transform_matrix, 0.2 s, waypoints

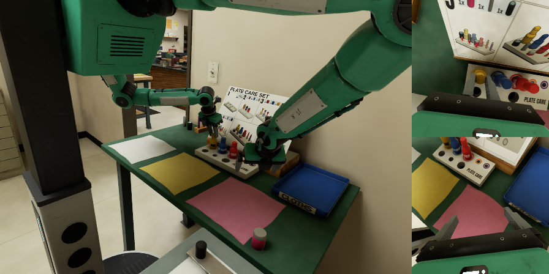R 356 -355 146, 40 39 -83, 71 -71 1, 110. L 546 0 108, 34 0 -94, 0 -100 0, 24. Base. Camera -231 -664 507, 68 63 -38, 69 -72 6
right matrix: 0.582 0.709 0.400 0.356 0.594 -0.706 0.386 -0.355 0.555 0.013 -0.832 0.146; gripper: 0.110
left matrix: 0.939 0.003 0.344 0.546 0.004 -1.000 0.000 0.000 0.344 0.001 -0.939 0.108; gripper: 0.024
base: 0.000 0.000 0.000

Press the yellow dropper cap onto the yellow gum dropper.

right matrix: 0.582 0.709 0.399 0.356 0.595 -0.706 0.386 -0.355 0.555 0.013 -0.832 0.146
left matrix: 0.940 0.004 0.342 0.547 0.004 -1.000 0.003 0.002 0.342 -0.001 -0.940 0.099; gripper: 0.000
